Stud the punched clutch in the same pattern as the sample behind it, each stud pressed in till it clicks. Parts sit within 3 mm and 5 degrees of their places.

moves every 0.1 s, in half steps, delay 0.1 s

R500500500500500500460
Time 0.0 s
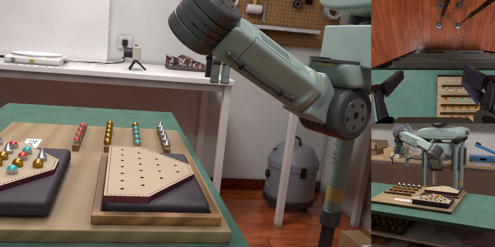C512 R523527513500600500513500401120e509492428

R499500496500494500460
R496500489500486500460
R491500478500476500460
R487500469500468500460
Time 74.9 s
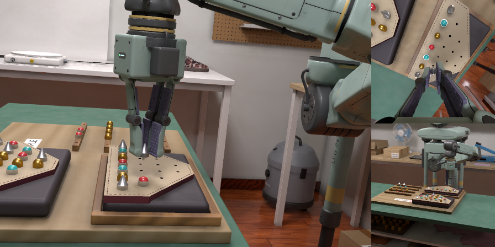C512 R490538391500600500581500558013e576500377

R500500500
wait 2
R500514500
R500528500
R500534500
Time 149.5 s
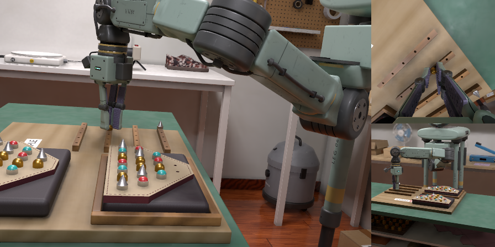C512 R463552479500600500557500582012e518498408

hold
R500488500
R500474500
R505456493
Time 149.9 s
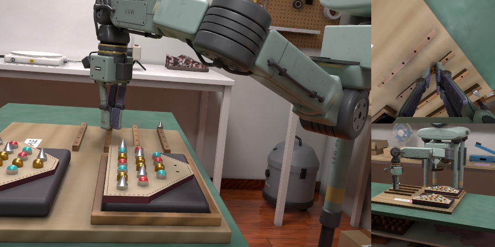C512 R463551479500600500557500582011e518497408

R509446481
R521446457
R533456433
R542474416
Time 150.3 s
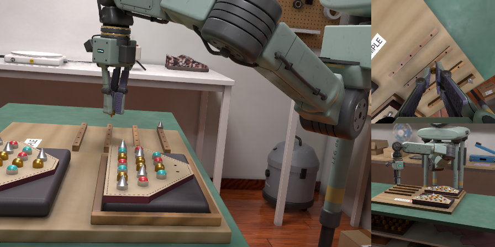C512 R465541475500600500557500582011e523493406

R546488408
R546498404
R548500403
R548502403
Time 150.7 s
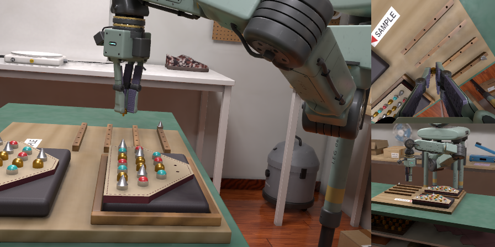C512 R474537456499600500557500582011e537494393

R548500403
R546500404
R546500404
R548500403
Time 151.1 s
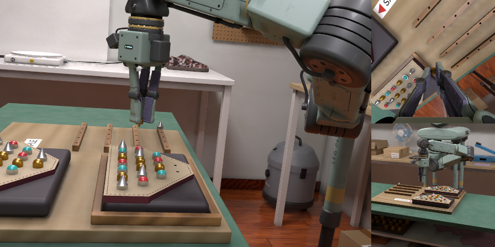C512 R484537436499600500557500582011e555498383

R548502403
R545500410e583498487
R542500416e578490495
R537500425e561498496
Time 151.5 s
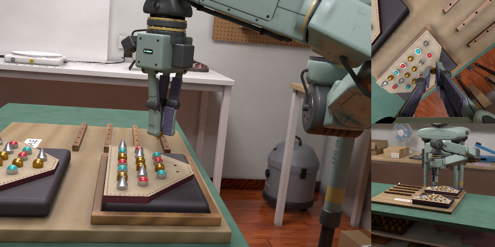C512 R494537416500600501557500582011e572502377

R528502440e546512493
R522502455e535502500
R517502468e530488505
R509502481e521484506
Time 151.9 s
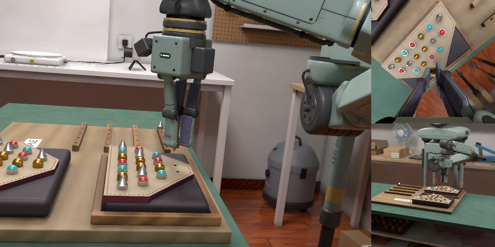C512 R500537404500600500557500582011e583502376

R504502490e513484506
Re507488505
hold
hold
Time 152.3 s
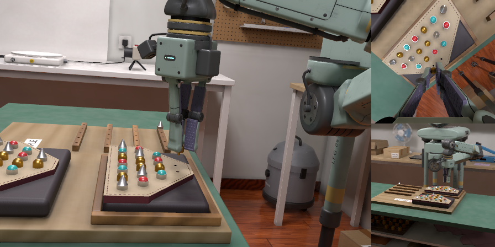C512 R502538400500600500557500582011e587499377

hold
hold
R500516500
R502530498
R502534498
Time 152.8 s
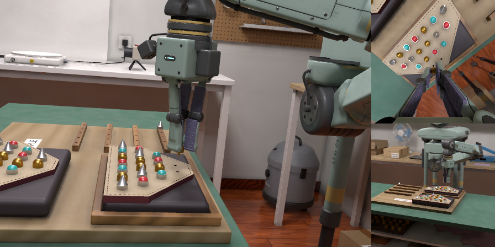C512 R502539400500600500557500582011e587499377

R500528500
R500524500
R500520500
R500518500
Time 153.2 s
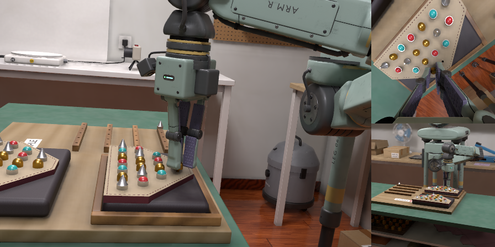C512 R502545400500600500557500582011e588502376

R500522500
R500528500
R500530500
R500532500
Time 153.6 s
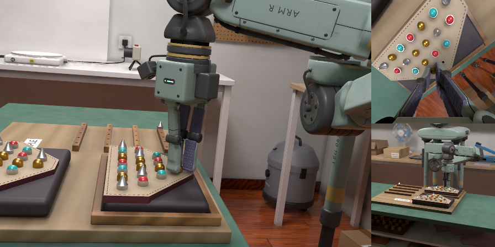C512 R502546400499600500557501582011e588503376

hold
R500530500
hold
R500526500
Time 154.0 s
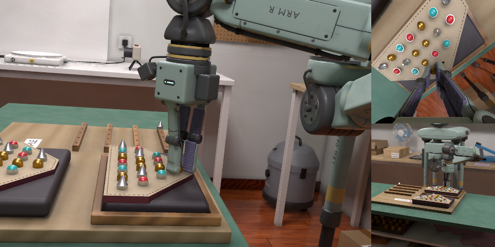C512 R502546400499600500557501582011e588503376

R500514500
R500502500500500498510
R500500500500500498506
hold
hold
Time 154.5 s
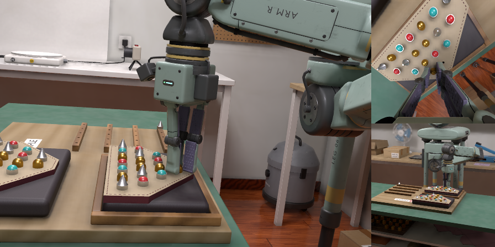C512 R502547400500600500557500582017e588503376

hold
hold
R500486500
R500472502
R497462518
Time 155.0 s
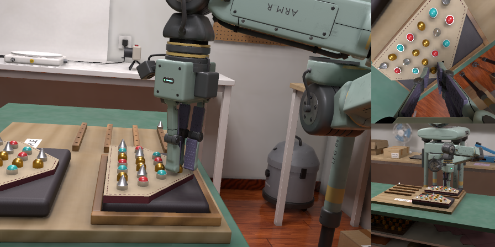C512 R502545400500600500557500582018e588503376

R496464538500500500509
R493476568
R489490591
R487498605
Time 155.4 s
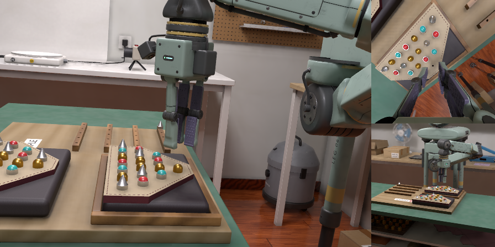C512 R501538410500600500557500582027e584498378

R485500613
R487500615e431486513
R488502611e421500511
R486502611e416498517
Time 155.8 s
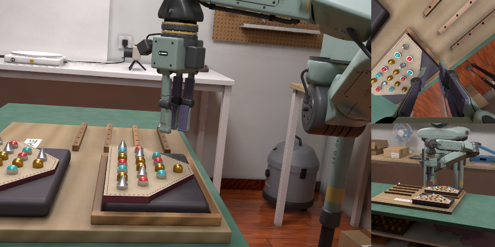C512 R498538434500600499557501582027e572492381

R486500611e407504521
R488500611e404502531
R487500613e395512537
R487500615e401500549
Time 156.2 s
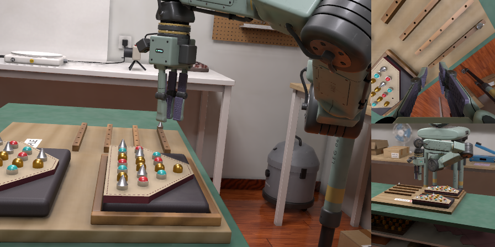C512 R496538454500600499557501582027e553492386

R486502611e404504555
R487504605e407508560
R488508597e421504560
R490514584e436504554
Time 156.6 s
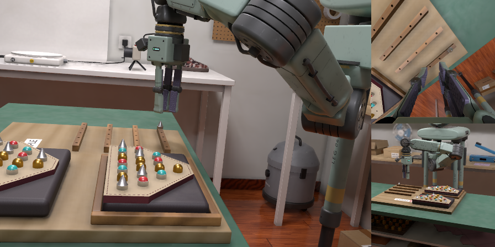C512 R493539477500600499557501582027e532493398

R493520568e442522543
R493524543e457530527
R496524526
R498518514
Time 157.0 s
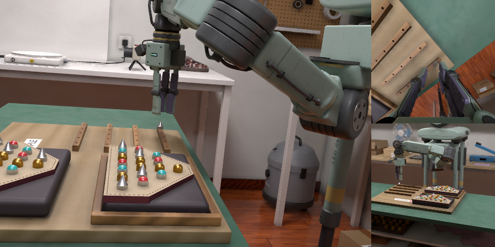C512 R491543492500600499557500582027e520496407

R501510504
hold
hold
hold
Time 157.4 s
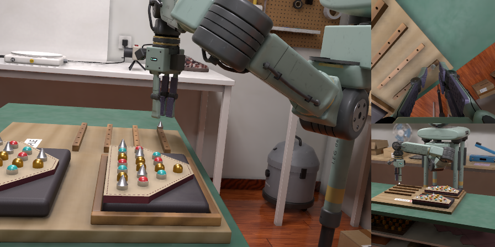C512 R491545493500600500557500582027e518497408

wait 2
R500514500
R500526500
R498530500
R500524500
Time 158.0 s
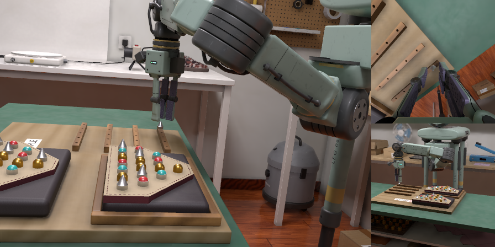C512 R491548493500600500557500582027e518498408

R500516500
R500508500502500500473
R500504500
R500504500500500500500
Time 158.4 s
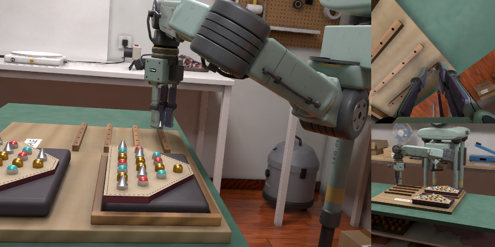C512 R491551493500600500557500582026e518500407

hold
R500500500
hold
hold
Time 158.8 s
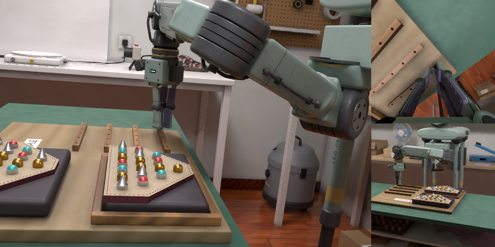C512 R491552493500600500557500582013e518500407

hold
hold
R500488500
R500474498
R501456492
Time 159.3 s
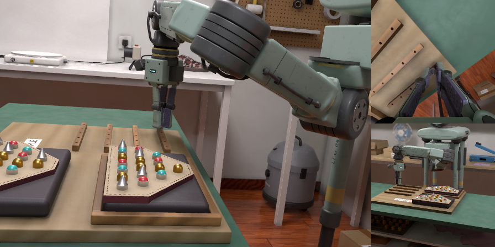C512 R491551493500600500557500582013e518500407

R503448480
R506448454
R508454428
R509472408
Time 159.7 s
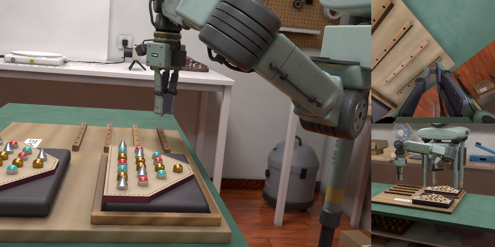C512 R492541489500600500557500582013e522496405

R513488399
R513498397e563536435
R513500397e577518442
R511502394e590504446
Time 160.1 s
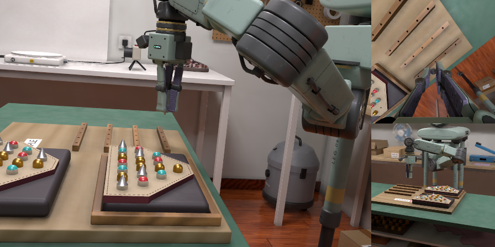C512 R494537469500600501557500582013e535501391

R513502395e601488456
R513502397e597492463
R511500396e588500470
R511500394e589494478
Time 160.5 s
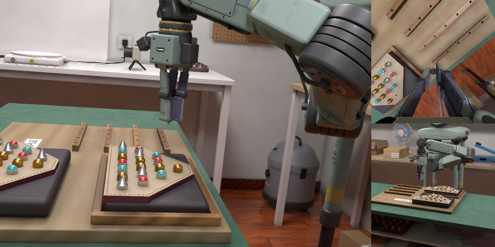C512 R497537447500600501557500582013e555501381

R511500394e584500481
R513500399e571506485
R511500407e568494495
R509500420e557488499
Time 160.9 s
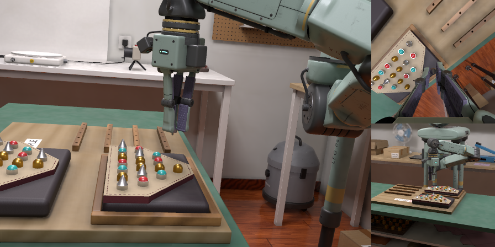C512 R499537425500600501557499582013e572502377

R507500434
R506502452
R504504466
R503504480
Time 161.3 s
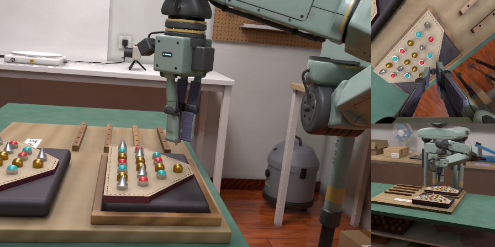C512 R501538411500600501557499582013e581501376

R500502488
hold
hold
hold
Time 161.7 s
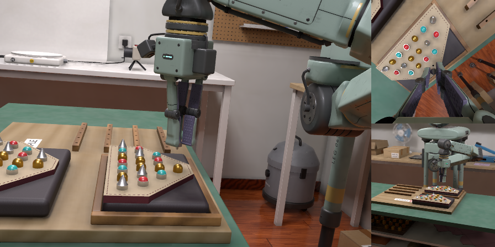C512 R501538408500600500557500582013e582502376

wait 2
R500514500
R500528500
R500534500
R500530500
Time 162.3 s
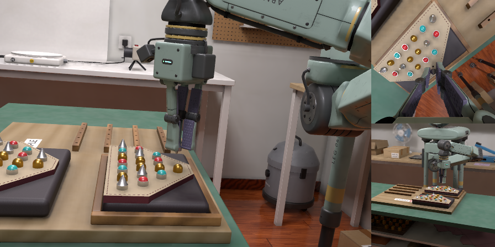C512 R501541408500600500557500582013e582504376

R500524500
R500520500
R500518500
R500520500
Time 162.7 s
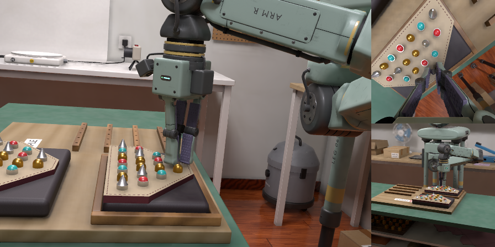C512 R501546408500600500557500582013e583506375

R500526500
R500528500
hold
hold
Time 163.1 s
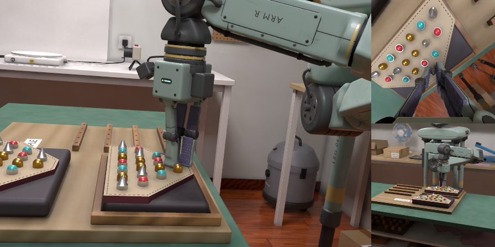C512 R501547408500600500557500582013e583507375

R500512502
R500502502500500500510
R500500502500500500505
hold
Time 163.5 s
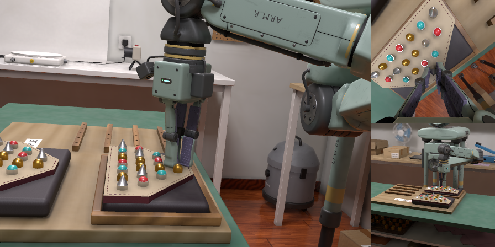C512 R501547408500600500557500582016e583507375

hold
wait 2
R500488500
R500474500
R498456502
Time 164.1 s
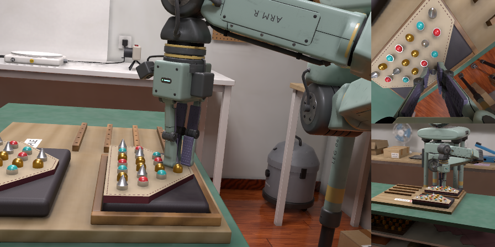C512 R501546408500600500557500582018e583506375

R497444508500500500540
R488436526500500500540
R477436551500500500540
R466446571500500498540
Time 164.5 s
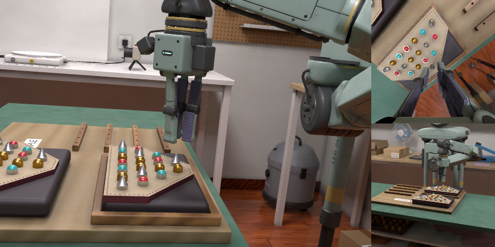C512 R501537409500600500557500582019e580500377

R462460585500500498540
R461476587500500500533
R462486585
R466496571
